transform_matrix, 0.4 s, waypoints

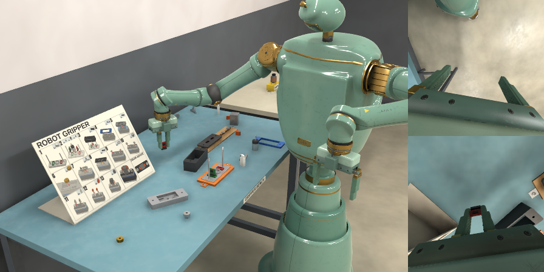R 466 -475 75, 0 -2 -100, -97 24 -1, 23. L 448 302 186, 1 0 -100, 0 100 0, 110. Base. Camera 1464 826 845, -63 -66 -41, -72 69 -2
right matrix: -0.242 -0.970 0.003 0.466 -0.970 0.242 -0.019 -0.475 0.018 -0.007 -1.000 0.075; gripper: 0.023
left matrix: -1.000 0.001 0.007 0.448 0.001 1.000 0.000 0.302 -0.007 0.000 -1.000 0.186; gripper: 0.110
base: 0.000 0.000 0.000

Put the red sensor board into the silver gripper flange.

right matrix: -0.242 -0.970 -0.002 0.462 -0.970 0.242 -0.012 -0.462 0.012 -0.001 -1.000 0.069; gripper: 0.012
